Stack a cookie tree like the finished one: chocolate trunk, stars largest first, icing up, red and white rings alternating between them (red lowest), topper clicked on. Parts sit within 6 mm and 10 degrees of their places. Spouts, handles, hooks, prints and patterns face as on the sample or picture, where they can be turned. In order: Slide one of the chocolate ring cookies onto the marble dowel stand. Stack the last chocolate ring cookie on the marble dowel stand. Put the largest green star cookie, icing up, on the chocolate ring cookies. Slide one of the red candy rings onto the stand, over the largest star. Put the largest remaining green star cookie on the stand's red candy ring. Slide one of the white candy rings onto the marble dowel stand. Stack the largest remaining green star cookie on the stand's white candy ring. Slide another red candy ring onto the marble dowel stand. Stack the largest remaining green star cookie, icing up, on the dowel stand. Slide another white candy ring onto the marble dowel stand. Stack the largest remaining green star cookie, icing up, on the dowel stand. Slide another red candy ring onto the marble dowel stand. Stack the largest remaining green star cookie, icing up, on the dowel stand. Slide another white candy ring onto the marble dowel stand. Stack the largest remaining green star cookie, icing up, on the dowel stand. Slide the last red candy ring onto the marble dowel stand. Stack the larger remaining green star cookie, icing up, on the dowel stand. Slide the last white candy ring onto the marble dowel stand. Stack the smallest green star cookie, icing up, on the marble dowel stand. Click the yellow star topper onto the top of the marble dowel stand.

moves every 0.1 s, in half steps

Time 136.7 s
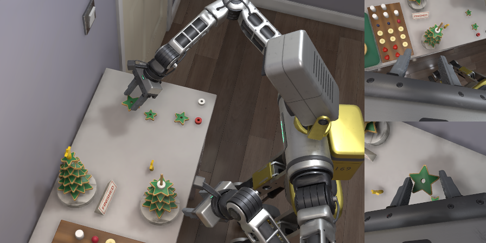C557 R481860498447582477460500592055e562801559 L528807386457582538566500575055e598799323

R530452409500492498500e477462463
R528454410500492498500
R528454410500494500500
R530454409500494500500
R530452409500492500500
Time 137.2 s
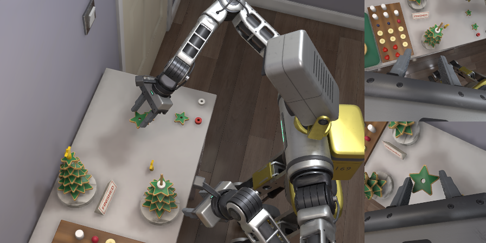C557 R489847473449582474455500589055e555792547 L528807385457582538566500575055e598799323

R530452409498492500500e482462444
R530454409498492500500
R530454409500492500500
R530456407500492500500
R532462405500492500500
